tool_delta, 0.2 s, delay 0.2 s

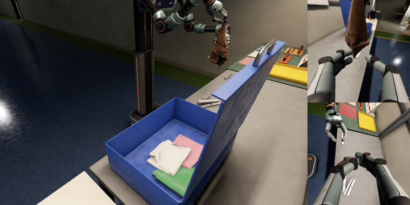R 414 170 1173, 67 70 26, 67 -42 -61, 0, tips 0 0 144, 12 0 146, -12 7 146. L 485 347 1320, -39 31 -87, -91 0 41, 29, tips 0 24 145, 12 -23 147, -12 -23 146. Base. Camera 1458, 0 54 84, 100 0 0

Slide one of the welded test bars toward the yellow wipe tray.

R514508479495503496500t500523484i500481489m500481490 L502498512502507499501t500500500i500500500m500500500 B500500500
